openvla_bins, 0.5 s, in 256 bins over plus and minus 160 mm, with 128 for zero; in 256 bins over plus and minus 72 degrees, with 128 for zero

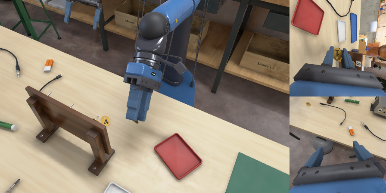R -238 -274 844, -22 97 10, -97 -21 -14, 94. L -21 47 560, -20 98 -1, -54 -12 -84, 27. Base. Camera 574, 0 -65 -76

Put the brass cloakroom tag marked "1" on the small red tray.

128 128 128 128 128 128 255 186 167 129 115 199 119 63 128 128 128
